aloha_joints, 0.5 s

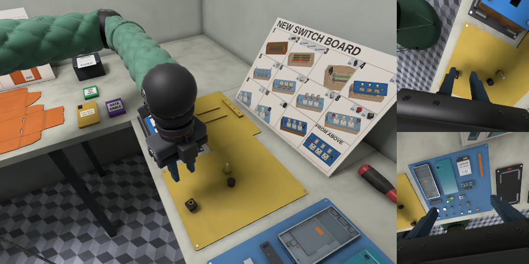R joints 93 60 -83 114 -85 98 -126, 703 -316 233, 0 0 -100, 0 -100 0, 110. L joints 78 40 -84 132 -99 95 12, 541 65 90, 0 0 -100, 98 19 0, 30. Torso joints 612. Base. Camera 459 -243 489, 28 69 -67, 90 -42 -6
[1.360, 0.704, -1.472, 2.296, -1.730, 1.651, 0.203, 0.27, 1.617, 1.046, -1.451, 1.982, -1.490, 1.705, -2.199, 1.00, 0.612, 0.000, 0.000, 0.000]

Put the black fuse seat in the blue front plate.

[1.305, 0.609, -1.519, 2.251, -1.811, 1.632, 0.285, 0.27, 1.618, 1.045, -1.451, 1.983, -1.490, 1.705, -2.196, 1.00, 0.612, 0.000, 0.000, 0.000]
